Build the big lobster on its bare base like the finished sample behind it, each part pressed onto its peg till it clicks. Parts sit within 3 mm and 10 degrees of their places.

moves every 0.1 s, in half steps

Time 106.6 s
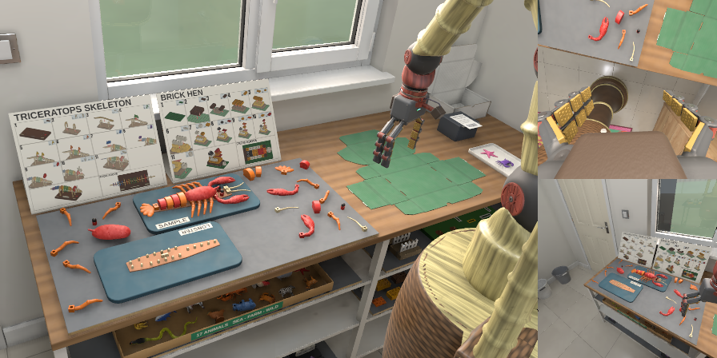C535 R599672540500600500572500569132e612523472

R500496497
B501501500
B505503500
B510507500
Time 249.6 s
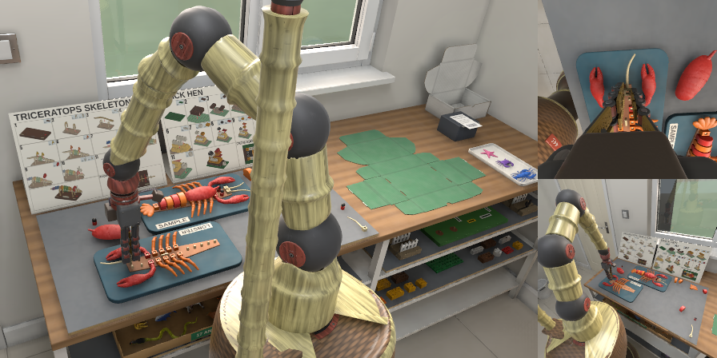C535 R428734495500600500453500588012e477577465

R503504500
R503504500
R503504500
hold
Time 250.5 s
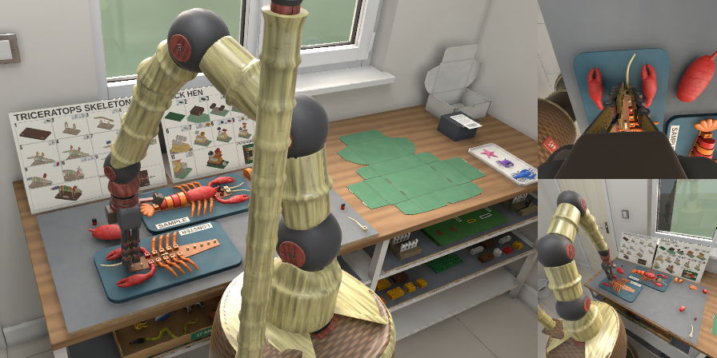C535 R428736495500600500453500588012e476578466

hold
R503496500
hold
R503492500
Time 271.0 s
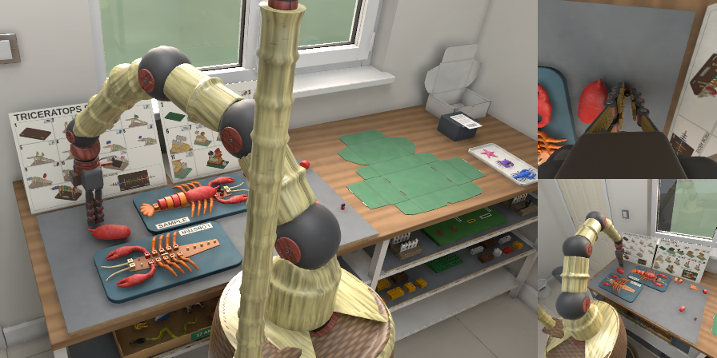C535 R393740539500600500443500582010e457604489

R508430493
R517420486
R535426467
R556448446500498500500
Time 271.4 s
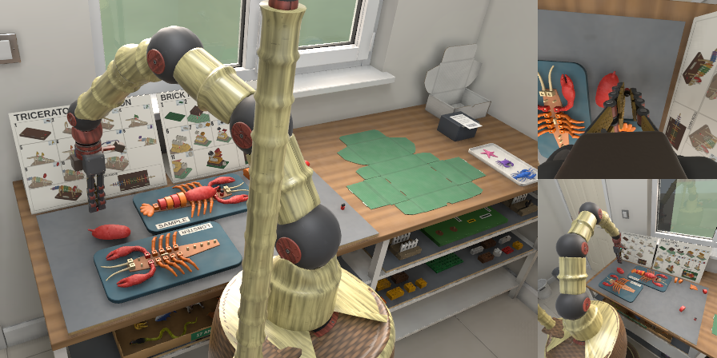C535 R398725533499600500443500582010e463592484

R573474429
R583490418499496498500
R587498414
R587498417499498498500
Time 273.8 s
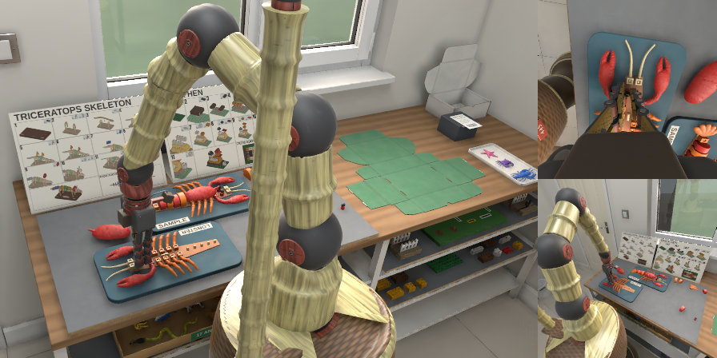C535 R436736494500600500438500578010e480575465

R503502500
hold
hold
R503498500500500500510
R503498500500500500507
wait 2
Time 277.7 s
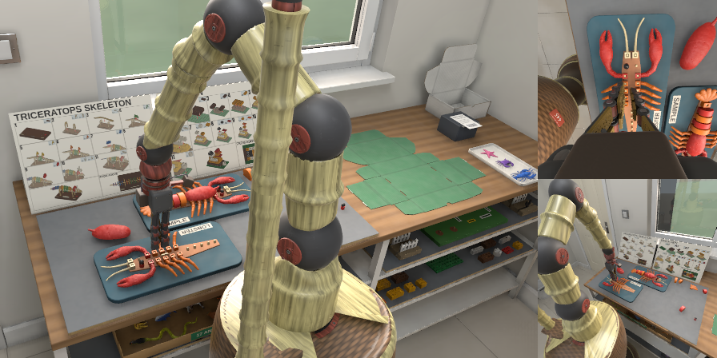C535 R449725501500600500454500589015e493567464

R605498563500546500500
R606498562502548499500
R607498563502548499500
R607498563500548497500
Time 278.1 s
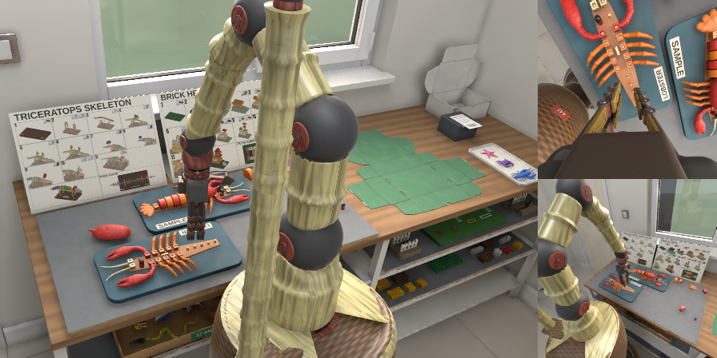C535 R472725514499600499487500599026e504566470

R606498564502548496500
R606498564503548497500
R606496564502548499500
R606496564500548497500
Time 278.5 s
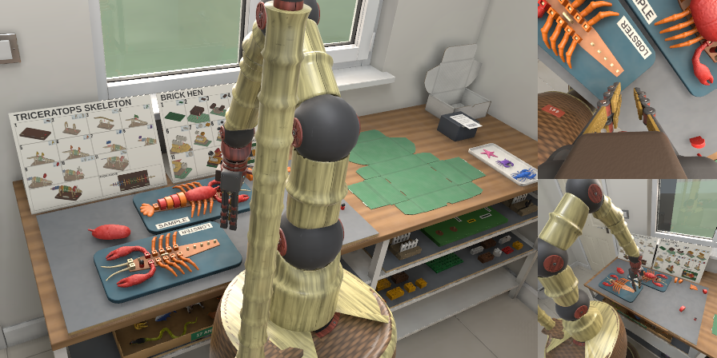C535 R494725528499600499523501597026e515566477

R606498564502548496500
R606498564502546496500
R605498563502544499500
R605498563502544499500
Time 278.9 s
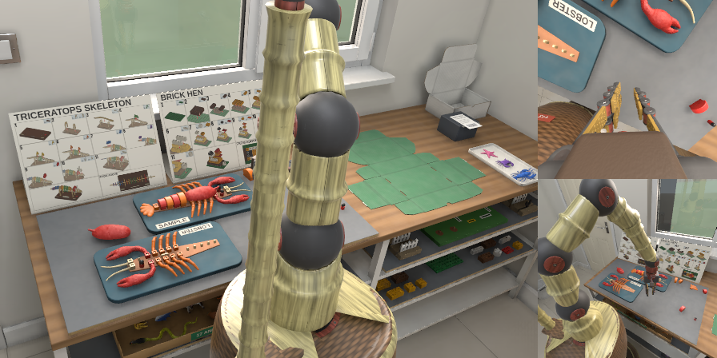C535 R517725541499600499554501584026e525568484

R605496563502542496500
R605496563502540496500
R605498563500538497500
R605498563500538497500
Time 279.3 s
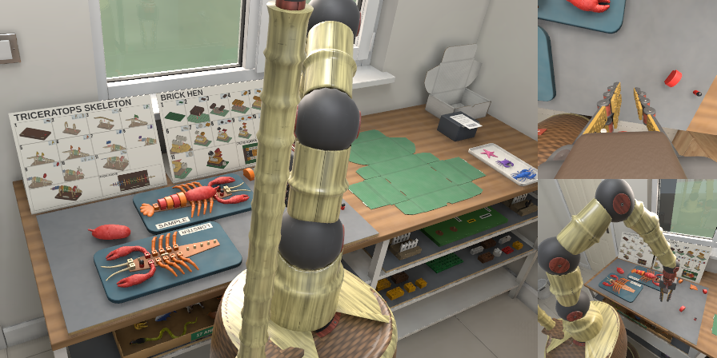C535 R540725555499600499577501564026e536572491

R605496563503536497500
R605496563503534497500
R605496563500534497500
R602498563500532497500
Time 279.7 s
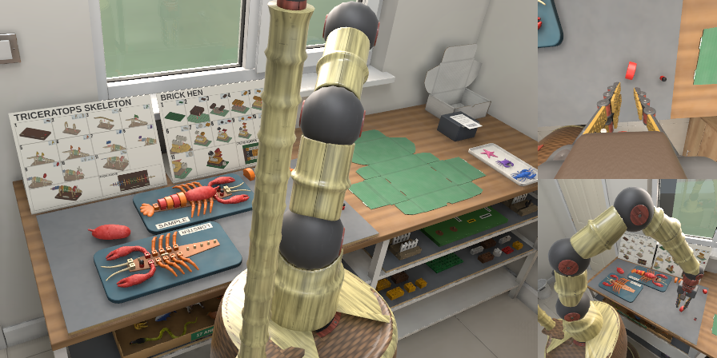C535 R563725568499600499591501541026e547578499

R592498558502528499500
R576502545502522499500
R550520528503514497500
R525540513503508497500
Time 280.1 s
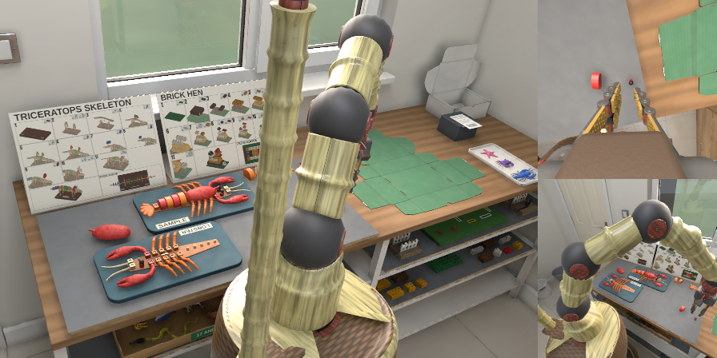C535 R579727578499600500597501525026e556585505

R508542503
R503530500
R500512497
hold
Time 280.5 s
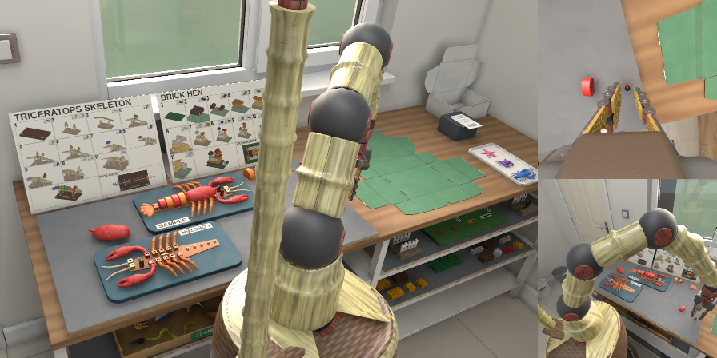C535 R581734579500600500597500524026e557590509

hold
hold
hold
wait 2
R497496497
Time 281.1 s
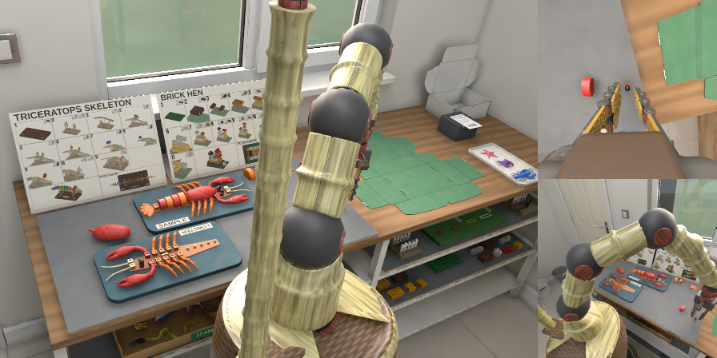C535 R580734579500600500597500524026e557590508

hold
hold
hold
R500510497
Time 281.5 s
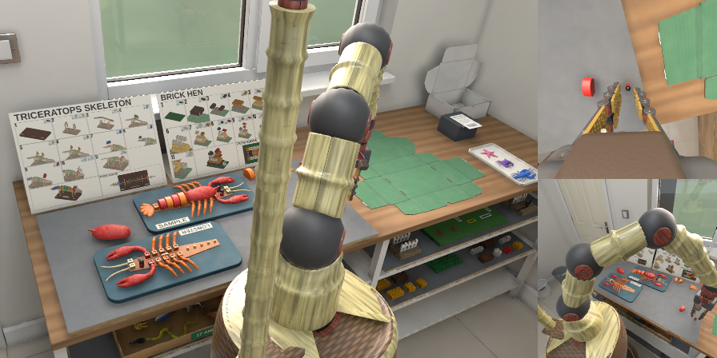C535 R580735579500600500597500524026e557590508

R502524499
R500530497
R502524499
R500516497
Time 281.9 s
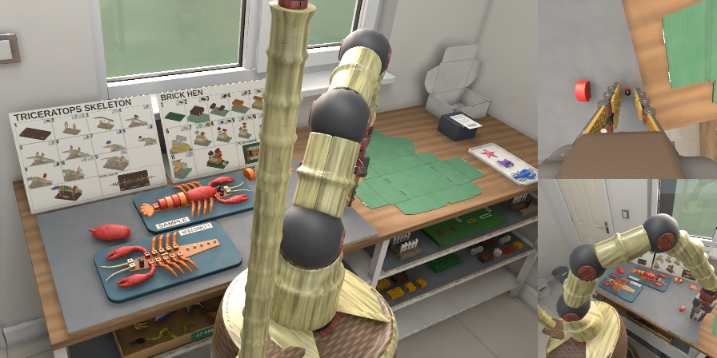C535 R580741579500600500597500524026e558593511

R500508497
hold
R500498497
R500496497500500500474
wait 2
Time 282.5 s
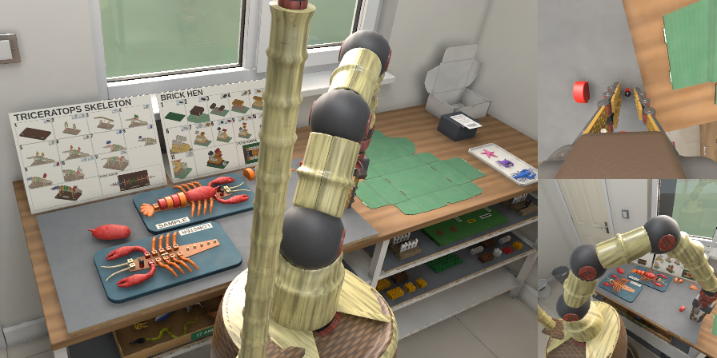C535 R580742579500600500597500524026e558594512

hold
hold
hold
hold
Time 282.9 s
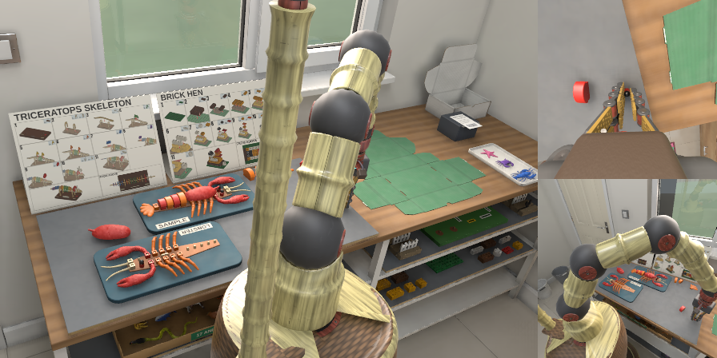C535 R580742579500600500597500524011e558594512

hold
hold
hold
hold
hold
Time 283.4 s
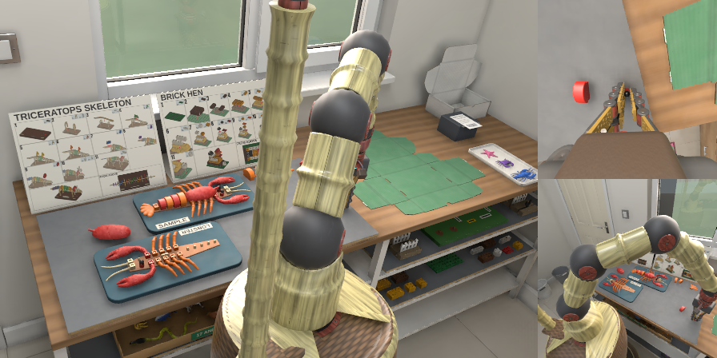C535 R580742579500600500597500524010e558594512

R500478497
R497456497
R492430494
R481420487500502500500
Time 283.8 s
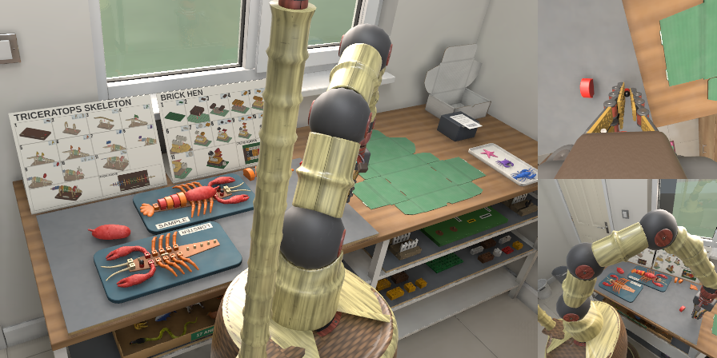C535 R580734578500600501597500524010e557589508

R455428473500506500500
R428450456497508500500
R403474443497510500500
R391490438498510501500
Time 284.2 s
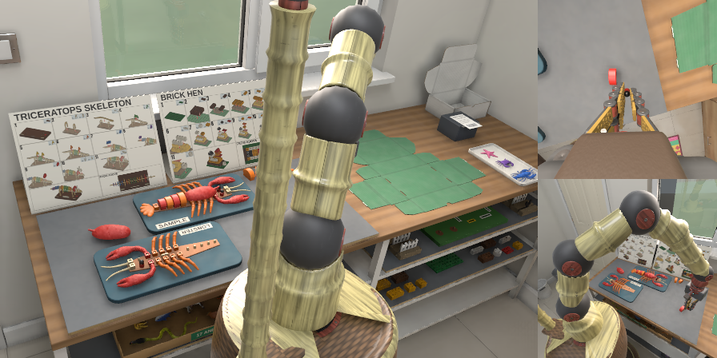C535 R565723570501600500598499519010e548578499

R387496434500510503500
R387498434500508503500
R387498434498508501500
R386498432498506501500
